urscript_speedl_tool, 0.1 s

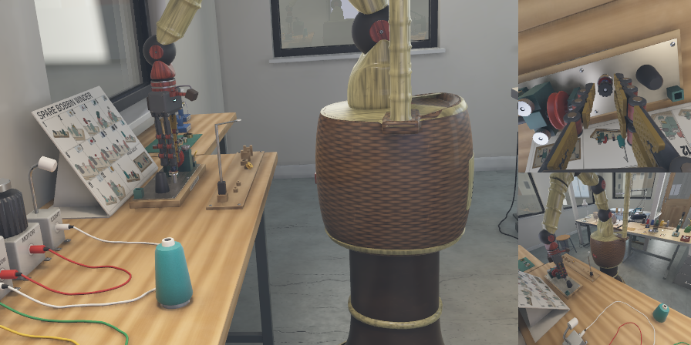R -259 378 1530, 0 100 0, -33 0 -94, 28. Base. Camera 471, -2 28 96, 100 7 0

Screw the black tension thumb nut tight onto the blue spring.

speedl(in_tool([0.002, 0.008, 0.000, 0.00, 0.00, -2.11]), a=5)
rq_move(202)
set_base([0.000, 0.000, 0.00])
